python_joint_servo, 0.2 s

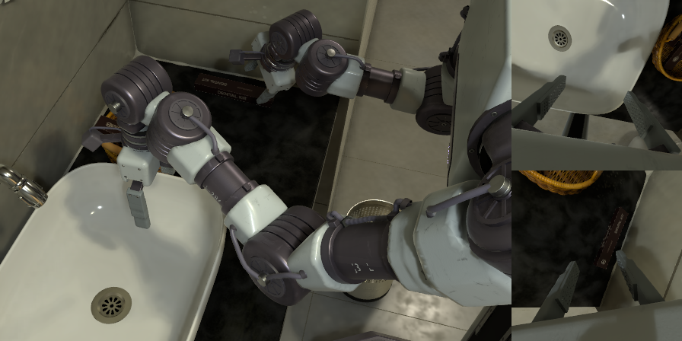R joints -2 15 -1 109 41 -83 104, 455 -401 121, 38 -31 -87, 54 -69 48, 64. L joints 32 -13 -27 81 9 -115 21, 526 -22 196, 0 0 -100, 0 -100 0, 104. Torso joints 872. Camera 233 509 968, 15 -62 -77, -97 -26 2
right.servo_j([-0.036, 0.267, -0.019, 1.897, 0.709, -1.443, 1.808])
right.gripper.move(0.064)
left.servo_j([0.557, -0.231, -0.469, 1.406, 0.154, -2.004, 0.375])
left.gripper.move(0.104)
torso.move(0.872)

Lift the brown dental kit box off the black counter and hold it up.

right.servo_j([0.183, 0.080, 0.319, 1.667, 0.680, -1.451, 1.783])
left.servo_j([0.558, -0.232, -0.470, 1.403, 0.154, -2.003, 0.375])
